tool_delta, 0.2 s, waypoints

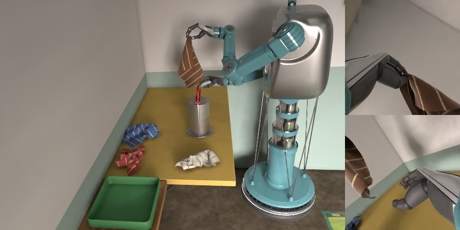R 137 737 1699, -87 22 -43, -45 -5 89, 47, tips 15 16 124, 21 78 125, 4 78 125. L 62 409 1629, -86 51 0, 51 86 0, 0, tips 16 -42 122, 21 -56 124, 4 -57 124. Base. Camera 865, -4 48 87, 100 8 0

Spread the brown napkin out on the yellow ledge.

R497497503499504505498t500502500i500499500m500499500 L499499501500496498501t500495498i500505498m500502499 B500500500
